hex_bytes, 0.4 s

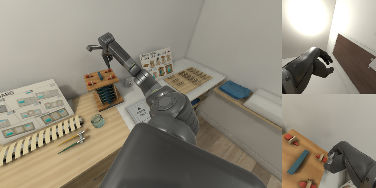R -255 370 663, 1 100 -1, -50 1 87, 15, tips 15 25 125, 15 68 125, 7 43 74, -10 41 66, -21 39 59. L -639 463 -353, -96 0 28, -4 99 -15, 13, tips 15 -33 124, 24 -61 126, 6 -61 125, -10 -40 66, -22 -39 60. Base. Head -63 46. Camera 667, 0 72 70, 100 0 0

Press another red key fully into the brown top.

7FB83E808800800800D6C8008008008008008008008008008008008008008008007FD7FF7FB800800800DDE800800800800800800800800800800800800800800800800800800800800
